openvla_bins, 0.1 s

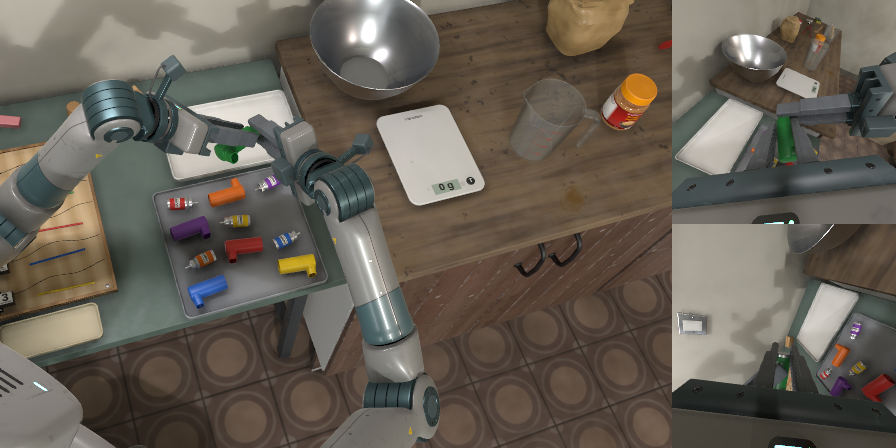R -128 -159 1210, -54 -44 71, 20 75 62, 21. L -156 -148 1194, 59 2 81, 71 47 -53, 27. Camera 1274, 14 -46 -88

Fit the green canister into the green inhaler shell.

130 127 129 128 128 128 2 128 128 128 128 128 128 1
